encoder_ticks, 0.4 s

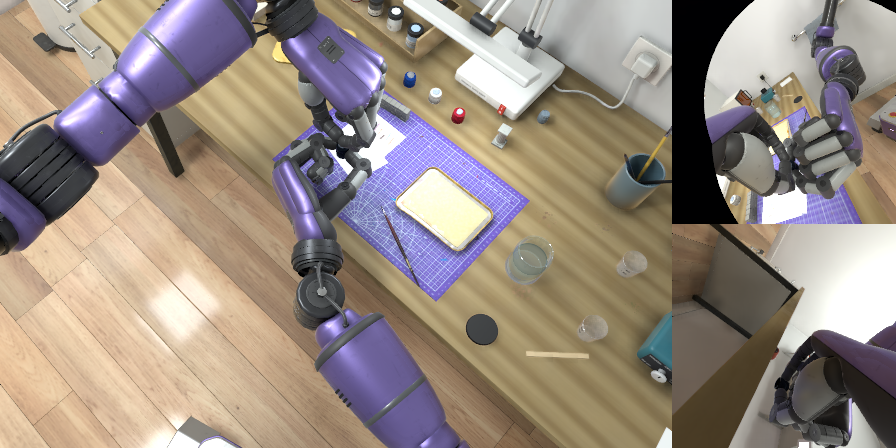R joints 45 10 -68 88 -44 -36 -8, 910 115 86, 99 -13 0, 13 99 0, 8, tips 30 58 195, 31 105 198, 11 79 109, -18 75 98, -39 73 89. L joints 71 11 -38 47 83 -92 -72, 905 116 106, -3 -13 -99, 13 98 -13, 0, tips 29 -70 195, 32 -90 198, 12 -78 113, -18 -74 101, -38 -72 92. Torso joints 393. Camera 325 -159 1078, 39 19 -90, 46 -89 1
2555,2162,1270,3049,1549,1634,1960,8,30,58,195,31,105,198,11,79,109,-18,75,98,-39,73,89,2860,2169,1619,2583,2994,999,1227,0,29,-70,195,32,-90,198,12,-78,113,-18,-74,101,-38,-72,92,393

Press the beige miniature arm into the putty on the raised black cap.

2555,2162,1270,3049,1549,1634,1960,0,31,68,192,32,96,194,11,79,109,-18,75,98,-38,73,89,2859,2168,1619,2582,2994,1001,1225,0,28,-73,195,33,-87,196,12,-78,114,-18,-74,100,-37,-72,93,393
